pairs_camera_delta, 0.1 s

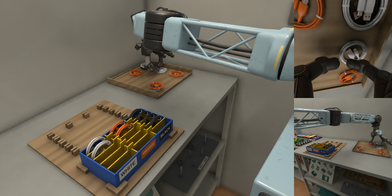R 59 -170 1199, 33 80 50, 58 -59 56, 13, tips 0 -19 158, 30 125 157, 0 17 160, -30 125 157. Base. Camera 1339, -5 -87 -49

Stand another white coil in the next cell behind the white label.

position x=+2 y=+14 z=+8 grip=+1 thumb thumb_x=+0 thumb_y=+0 thumb_z=+0 index index_x=+0 index_y=-1 index_z=+0 middle middle_x=+0 middle_y=+0 middle_z=+0 ring ring_x=+0 ring_y=-1 ring_z=+1 | base forward=+0 left=+0 turn_left=+0.0
